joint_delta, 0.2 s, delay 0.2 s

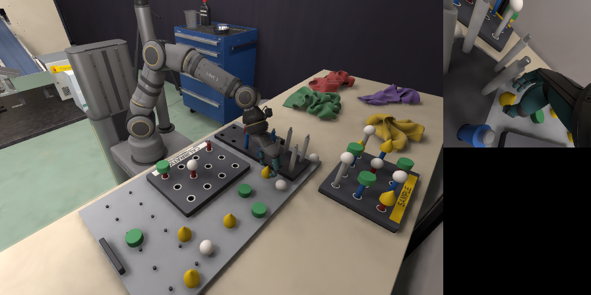R joints -59 20 -42 96 -13 40 45, 534 153 44, 0 0 -100, 97 -26 0, 41, tips 13 13 104, 20 66 105, 5 67 105. Torso joints 431. Base. Camera 799 -297 514, -57 55 -61, 70 71 -1

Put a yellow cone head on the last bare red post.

R502514502523500467511488t500506500i500493500m500492500
